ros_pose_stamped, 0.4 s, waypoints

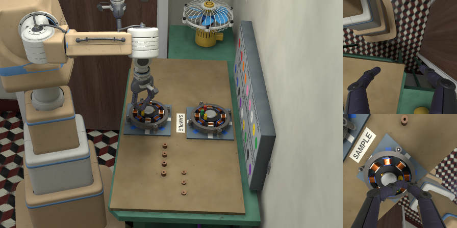R 344 -167 920, 0 0 -100, -93 -37 0, 0, tips 0 -2 142, 0 5 145. L 340 273 986, 0 0 -100, 12 99 0, 89, tips 0 53 146, 0 -52 147. Base. Camera 62 -1450 2049, 22 72 -66, 96 -27 3
right_pose: {position: {x: 0.3435, y: -0.1670, z: 0.9196}, orientation: {x: -0.827, y: 0.562, z: -0.002, w: 0.001}}
right_gripper: {position: 0.0000}
right_thumb: {thumb_x: 0.0000, thumb_y: -0.0019, thumb_z: 0.1424}
right_index: {index_x: 0.0000, index_y: 0.0053, index_z: 0.1448}
left_pose: {position: {x: 0.3405, y: 0.2728, z: 0.9863}, orientation: {x: 0.060, y: 0.998, z: -0.001, w: 0.001}}
left_gripper: {position: 0.0891}
left_thumb: {thumb_x: 0.0000, thumb_y: 0.0532, thumb_z: 0.1464}
left_index: {index_x: 0.0000, index_y: -0.0524, index_z: 0.1469}
base: {forward: 0.0000, left: 0.0000, turn_left: 0.000}

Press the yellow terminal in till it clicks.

right_pose: {position: {x: 0.3436, y: -0.1681, z: 0.9210}, orientation: {x: -0.827, y: 0.562, z: 0.000, w: -0.001}}
right_thumb: {thumb_x: 0.0000, thumb_y: 0.0002, thumb_z: 0.1428}
right_index: {index_x: 0.0000, index_y: -0.0037, index_z: 0.1419}
left_pose: {position: {x: 0.3420, y: 0.2726, z: 0.9859}, orientation: {x: 0.060, y: 0.998, z: -0.001, w: 0.001}}
left_gripper: {position: 0.0889}
left_thumb: {thumb_x: 0.0000, thumb_y: 0.0542, thumb_z: 0.1462}
left_index: {index_x: 0.0000, index_y: -0.0521, index_z: 0.1470}
base: {forward: 0.0000, left: 0.0001, turn_left: 0.000}
